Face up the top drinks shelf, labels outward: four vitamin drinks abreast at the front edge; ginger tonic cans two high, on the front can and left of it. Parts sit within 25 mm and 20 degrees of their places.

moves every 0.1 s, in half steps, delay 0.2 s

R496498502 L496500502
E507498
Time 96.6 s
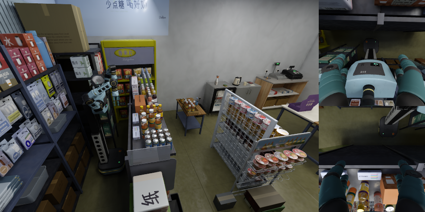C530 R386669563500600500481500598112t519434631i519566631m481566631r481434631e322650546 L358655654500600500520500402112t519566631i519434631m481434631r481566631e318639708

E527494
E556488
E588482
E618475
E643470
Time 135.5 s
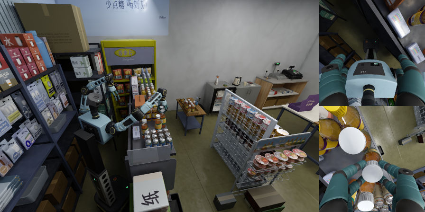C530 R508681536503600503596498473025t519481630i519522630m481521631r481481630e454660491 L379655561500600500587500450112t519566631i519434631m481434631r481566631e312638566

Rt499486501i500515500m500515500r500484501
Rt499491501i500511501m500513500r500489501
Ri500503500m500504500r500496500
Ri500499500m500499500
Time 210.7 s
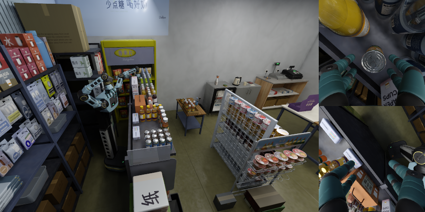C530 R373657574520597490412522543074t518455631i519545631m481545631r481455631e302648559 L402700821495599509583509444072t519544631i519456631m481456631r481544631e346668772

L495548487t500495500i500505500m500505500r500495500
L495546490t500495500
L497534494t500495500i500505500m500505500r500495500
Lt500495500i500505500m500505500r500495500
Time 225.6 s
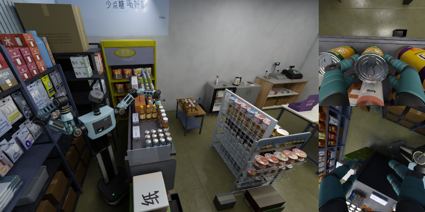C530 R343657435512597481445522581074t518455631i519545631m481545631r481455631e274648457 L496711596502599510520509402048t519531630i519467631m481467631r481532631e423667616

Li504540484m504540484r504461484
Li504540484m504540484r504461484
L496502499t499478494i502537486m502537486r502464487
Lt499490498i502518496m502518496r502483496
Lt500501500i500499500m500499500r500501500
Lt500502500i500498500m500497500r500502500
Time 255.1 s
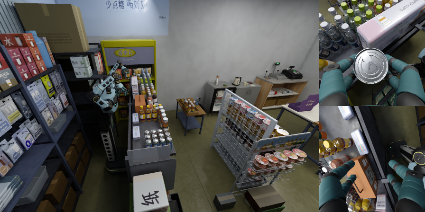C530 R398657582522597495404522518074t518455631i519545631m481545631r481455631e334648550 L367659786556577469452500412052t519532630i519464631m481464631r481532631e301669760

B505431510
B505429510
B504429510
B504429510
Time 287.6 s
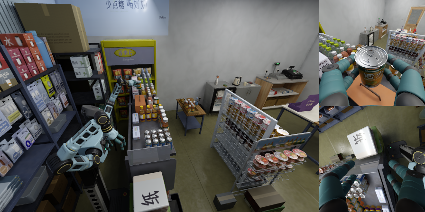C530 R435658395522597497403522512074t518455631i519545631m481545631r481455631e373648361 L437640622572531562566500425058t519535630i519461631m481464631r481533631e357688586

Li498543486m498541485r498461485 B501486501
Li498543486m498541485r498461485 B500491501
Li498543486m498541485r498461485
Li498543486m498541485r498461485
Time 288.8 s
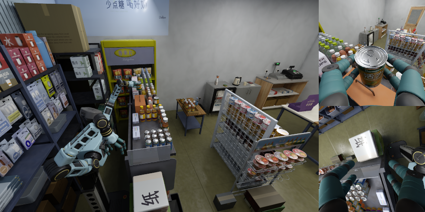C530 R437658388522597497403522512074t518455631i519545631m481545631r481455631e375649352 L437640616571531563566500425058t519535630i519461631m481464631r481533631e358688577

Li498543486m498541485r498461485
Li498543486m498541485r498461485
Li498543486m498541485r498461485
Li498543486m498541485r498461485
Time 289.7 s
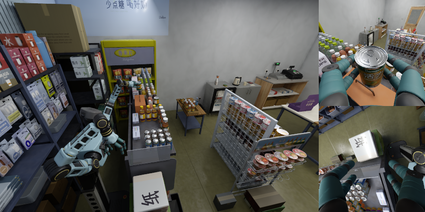C530 R437658388522597497403522512074t518455631i519545631m481545631r481455631e375648352 L438640616571531563566500425058t519535630i519461631m481464631r481533631e358687577

Li498543486m498541485r498461485e473480492
Li498543486m498541485r498461485e472476490
Li498543486m498541485r498461485e468474487
L495496496i498543486m499541485r498461485e462468484
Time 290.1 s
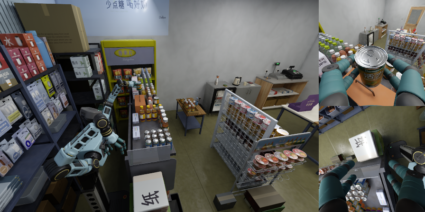C530 R437658388522597497403522512074t518455631i519545631m481545631r481455631e375648352 L438640616572531563566500425058t519535630i519461631m481464631r481533631e354685576

Li498543486m499541485r499461485e456462478
Li499543486m499541485r499461485e450452470
L495498496i499543486m499541485r499461485e447440460
Li499543486m499541485r499461485e443432449
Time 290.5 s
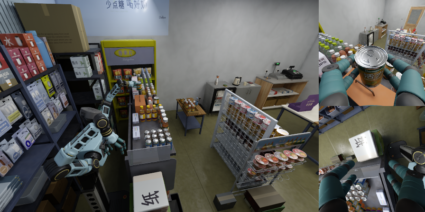C530 R437658388522597497403522512074t518455631i519545631m481545631r481455631e375649352 L438640616572531563566500425058t519535630i519461631m481464631r481533631e347678572

Li499543486m499541485r499461485e447424440
L494498497i499543486m499541485r499461485e460436447
L494496497i499543486m499541485r499461485
Li499543486m499541485r499461485
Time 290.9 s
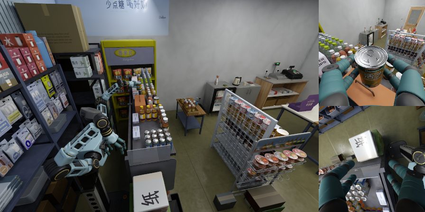C530 R437658388522597497403522512074t518455631i519545631m481545631r481455631e375649352 L438640616572531563566500425058t519535630i519461631m481464631r481533631e340670566

Li499543486m499541485r499461485
Li499543486m499541485r499461485
L498498496i499543486m499541485r499461485
Li499543486m499541485r499461485
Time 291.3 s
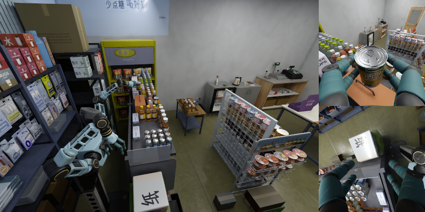C530 R436658388522597497403522512074t518455631i519545631m481545631r481455631e375648352 L437640616571531563566500425058t519535630i519461631m481464631r481533631e337665562

L500498484i499543486m499541485r499461485
L508502468500502500500i499543486m499541485r499461485
L519506442500504500500i499543486m499541485r499461485
L533514414500508500500i499543486m499541485r499461485
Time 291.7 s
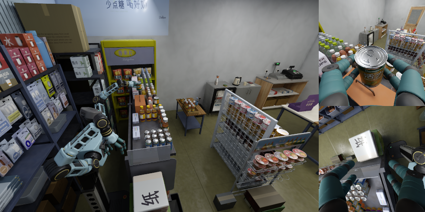C530 R437658388522597497403522512074t518455631i519545631m481545631r481455631e375648352 L437640616571531563566500425058t519535630i519461631m481464631r481533631e337665562

L544518392500510500500i499543486m499541485r499461485
L550522378501512502500
L554522371501512502500
L554524369500512500500
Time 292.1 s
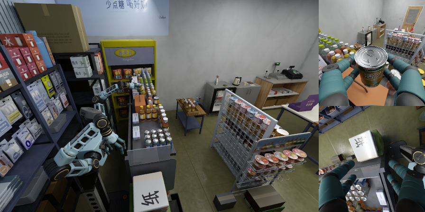C530 R436657389522597497403522512074t518455631i519545631m481545631r481455631e375648352 L442642605573531560564500423058t519535630i519461631m481464631r481533631e337664561

L554524369500512500500
L553526370500512500500e530474488
L554526371500512500500e539476493
L554526371500514500500e550482500
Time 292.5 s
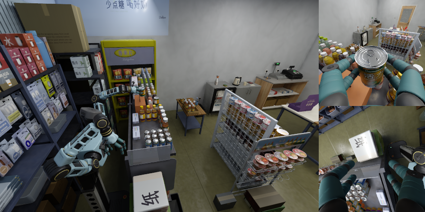C530 R437658388522597497403522512074t518455631i519545631m481545631r481455631e375648352 L451646585577531556559500419058t519535630i519461631m481464631r481533631e338658557

L554526371500514500500e557482501
L554524371500514500500e564480500
L554528376500514500500e570480499
L556532384499514498500e576484498
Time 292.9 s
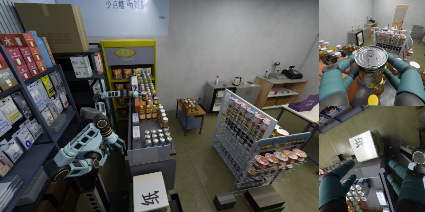C530 R437658388522597497403522512074t518455631i519545631m481545631r481455631e375649352 L461651562580532551553501415058t519535630i519461631m481464631r481533631e348653556

L560542400499514498500e577490500
L563554419499514498500e578502506
L559568441499514498500e569510511
L550582462500512500500e557514513
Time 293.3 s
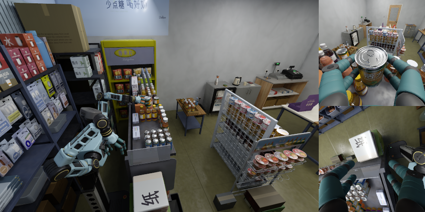C530 R437658388522597497403522512074t518455631i519545631m481545631r481455631e375648352 L470656546583531546548501412058t519535630i519461631m481464631r481533631e357651555

L535594481
L522604495
L513610500
L510610502
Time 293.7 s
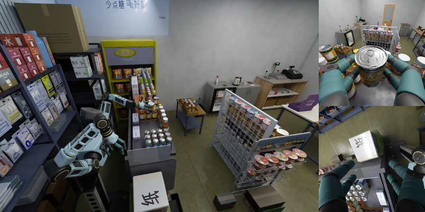C530 R437658388522597497403522512074t518455631i519545631m481545631r481455631e375649352 L479668538586531541543501410058t519535630i519461631m481464631r481533631e367652556

L508598502
L507578501
L503550501
L500524500
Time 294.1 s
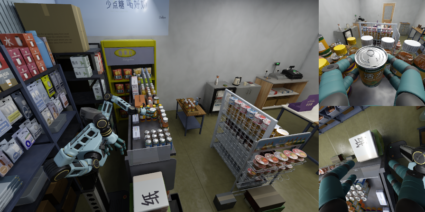C530 R437658388522597497403522512074t518455631i519545631m481545631r481455631e375649352 L482686538586531540542501409058t519535630i519461631m481464631r481533631e372655558

hold
hold
hold
hold
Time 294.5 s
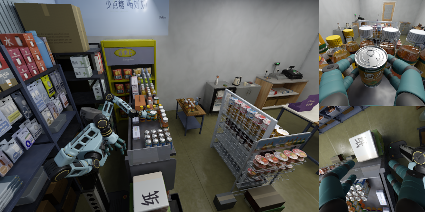C530 R437658388522597497403522512074t518455631i519545631m481545631r481455631e375649352 L483692538586531540542501409058t519535630i519461631m481464631r481533631e374656559

hold
hold
L496498502
L496498502
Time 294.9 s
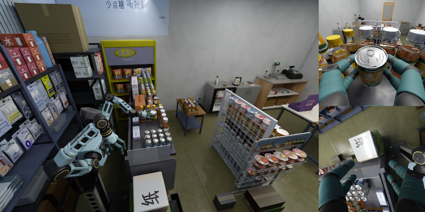C530 R437658388522597497403522512074t518455631i519545631m481545631r481455631e375649352 L483692538586532540542501409058t519535630i519461631m481464631r481533631e374656559

hold
L496498502
hold
hold
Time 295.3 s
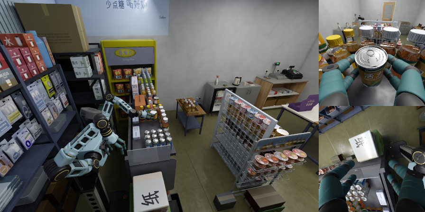C530 R437658388522597497403522512074t518455631i519545631m481545631r481455631e375649352 L483692539586532540542501409058t519535630i519461631m481464631r481533631e374656559

hold
L496516497
L496538497
L496574497499500498500
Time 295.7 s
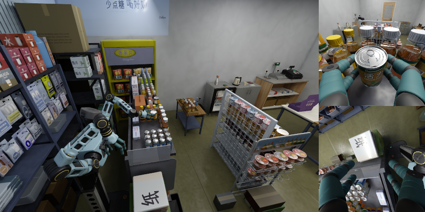C530 R437658388522597497403522512074t518455631i519545631m481545631r481455631e375649352 L483693539586532540542501409058t519535630i519461631m481464631r481533631e374656559

L496596497
L497598499
L497584499500502500500
L496556500
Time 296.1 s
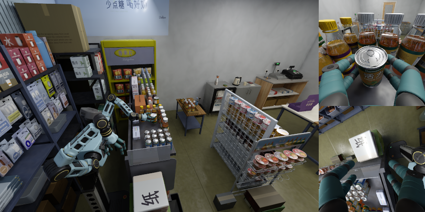C530 R437658388522597497403522512074t518455631i519545631m481545631r481455631e375649352 L483704539586531540542500409058t519535630i519461631m481464631r481533631e378658560

L495532498
L495514498
hold
hold
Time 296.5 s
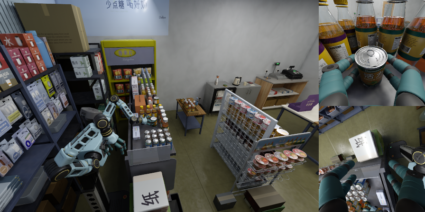C530 R437658388522597497403522512074t518455631i519545631m481545631r481455631e375649352 L483713539587531539541500409058t519535630i519461631m481464631r481533631e382662561

hold
hold
Lt499479496i500533492m500532491r500470491
Lt500493499i500512499m500511498r500489498
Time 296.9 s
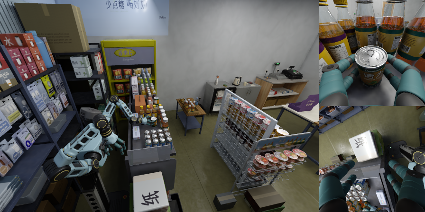C530 R437658388522597497403522512074t518455631i519545631m481545631r481455631e375649352 L483713539587531539541500409058t519535630i519461631m481464631r481533631e383662561

Lt500501500i500499500m500499500r500501500
Lt500503500i500497500m500497500r500503500
L496502500t500505500i500495500m500496500r500505500
Lt500511500i500490500m500489500r500513500
Lt500509500i500493500m500491500r500511500
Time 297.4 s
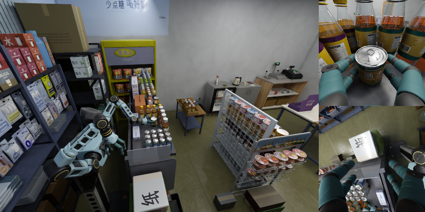C530 R437658388522597497403522512074t518455631i519545631m481545631r481455631e375649352 L483714539587531539541500409063t519538630i519459631m481462631r481536631e383662561

Lt499505500i500498500m500495500r500507500
hold
hold
hold
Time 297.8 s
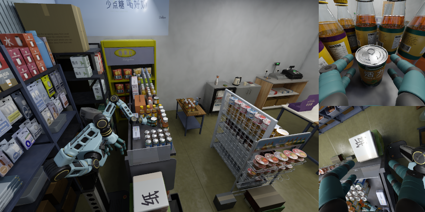C530 R437658388522597497403522512074t518455631i519545631m481545631r481455631e375649352 L483714539587531539541500409079t518547631i519453631m481453631r481547631e383662561

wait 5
L495496498
L488484495
L479470491
L466452487
L456434485501500502500
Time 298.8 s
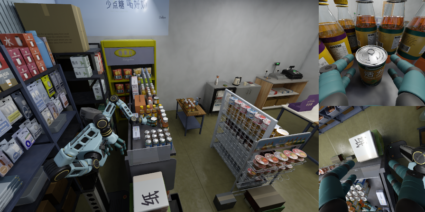C530 R437658388522597497403522512074t518455631i519545631m481545631r481455631e375649352 L482713538587531539541500409079t518547631i519453631m481453631r481547631e382662561

L449414493502500508500
L448400505504502516500e416490509
L449384523507504526500e408496511
L446374536508506532500
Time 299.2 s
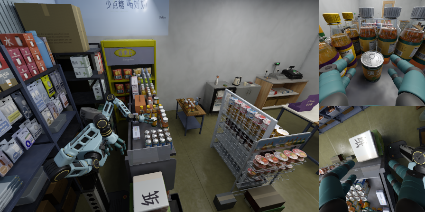C530 R437658388522598497403522512074t518455631i519545631m481545631r481455631e375649352 L476703537586533539541502409079t518547631i519453631m481453631r481547631e375659561

L446368547505508536500
L442372556502508538500
L441382568497508540500
L441396577492506540500
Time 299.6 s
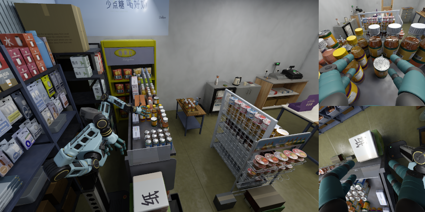C530 R437658388522597497403522512074t518455631i519545631m481545631r481455631e375648352 L468683543580545538537512408079t518547631i519453631m481453631r481547631e360659563

L449420570491504534500
L461442555493502524500
L475468534495502516500
L488484516498500508500
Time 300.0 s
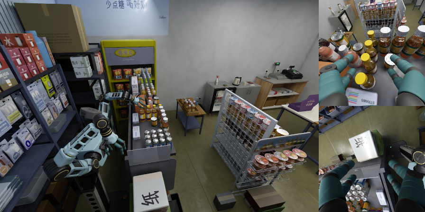C530 R437658388522597497403522512074t518455631i519545631m481545631r481455631e375648352 L459668554571562533531515406079t518547631i519453631m481453631r481547631e354660563

hold
hold
hold
B499501498
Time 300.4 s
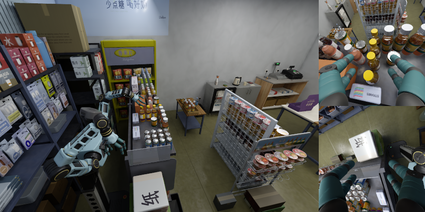C530 R437658388522597497403522512074t518455631i519545631m481545631r481455631e375648352 L457665557568566532530515406079t518547631i519453631m481453631r481547631e354660563

B497505490
B495511479
L492498502 B492518467
B489524456
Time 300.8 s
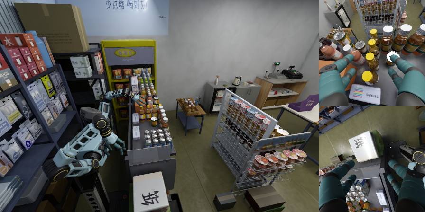C530 R435658387522598497403522513074t518455631i519545631m481545631r481455631e373648352 L458665556568566531528516405079t518547631i519453631m481453631r481547631e355660564

B487529446
B485534437
B483538430
B482542424
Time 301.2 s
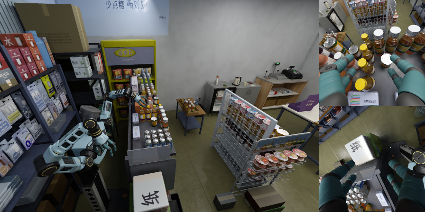C530 R420658387521597494406522526074t518455631i519545631m481545631r481455631e357649359 L465665551571566522516516402079t518547631i519453631m481453631r481547631e362660571

B482544420
B481545417
B481546416
B481546416
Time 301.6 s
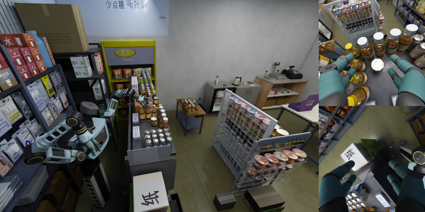C530 R395658390520597490414522546074t518455631i519545631m481545631r481455631e329648376 L475665540575566506494516401079t518547631i519453631m481453631r481547631e379660582

B482545419
B482542422
B483539428
B485535435
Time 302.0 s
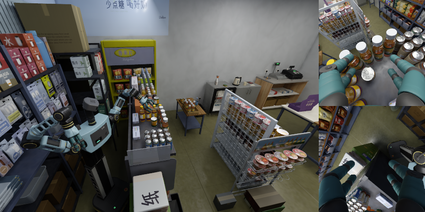C530 R370657400517597485427522565074t518455631i519545631m481545631r481455631e302648402 L483665528574566488471515405079t518547631i519453631m481453631r481547631e399660590

B487531443
B489526452
B490520463
B493513475
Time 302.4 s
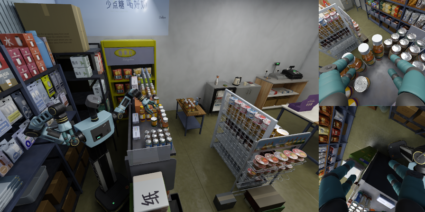C530 R354657411514597482440523577074t518455631i519545631m481545631r481455631e286649426 L487665517571566475455515412079t518547631i519453631m481453631r481547631e417660593

B496507486
hold
hold
hold
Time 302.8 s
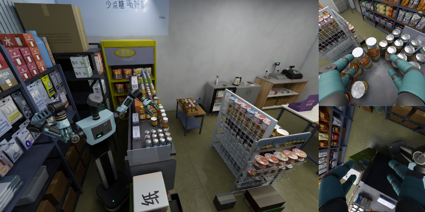C530 R348657416512597481445523580074t518455631i519545631m481545631r481455631e280649437 L488665513569566471449515415079t518547631i519453631m481453631r481547631e425660593

hold
hold
hold
hold
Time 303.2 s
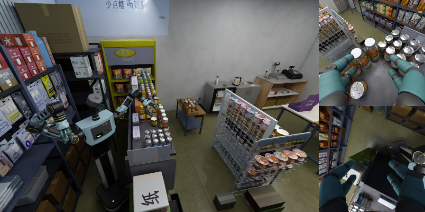C530 R348658415512598482445522580074t518455631i519545631m481545631r481455631e280648437 L488665511569566471449516415079t518547631i519453631m481453631r481547631e425660593

hold
hold
hold
L488508507503500505500
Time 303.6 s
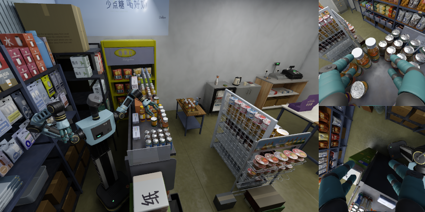C530 R348658415512597481445522580074t518455631i519545631m481545631r481455631e280648437 L488665512569566471449515415079t518547631i519453631m481453631r481547631e425660593

L477518517508500510500
L467538537516500520500
L462556557522500528500
L470572573527504535500
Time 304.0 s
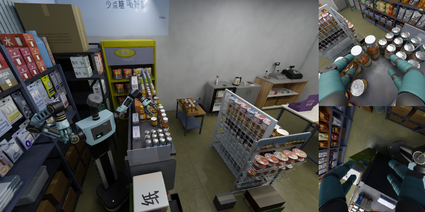C530 R348658415512597482445522580074t518455631i519545631m481545631r481455631e280648438 L486667513567569472449516416079t518547631i519453631m481453631r481547631e425660593

L481578580528510537500
L495580575532516540500
L503576564534522541500
L510572554534526541500
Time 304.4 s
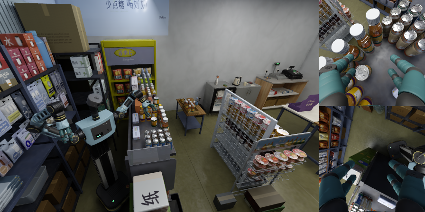C530 R348658415513597482445522580074t518455631i519545631m481545631r481455631e280648437 L482678524553583481443518420079t518547631i519453631m481453631r481547631e425665597

L511570548534528541500
L512568544532530540500
L510564544528528539500
L508552537521524534500
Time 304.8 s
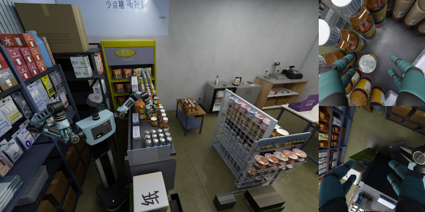C530 R348658415512597481445522580074t518455631i519545631m481545631r481455631e280648438 L483691533531595491429517432079t518547631i519453631m481453631r481547631e429669598

L506538528514518526500
L502522517509512514500
hold
hold
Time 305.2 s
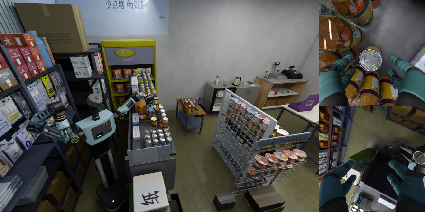C530 R348658415512597481445522580074t518455631i519545631m481545631r481455631e280648438 L485699539512599500418510444079t518547631i519453631m481453631r481547631e432670595

hold
hold
hold
L498508501t500494500i500505500m500506500r500494500
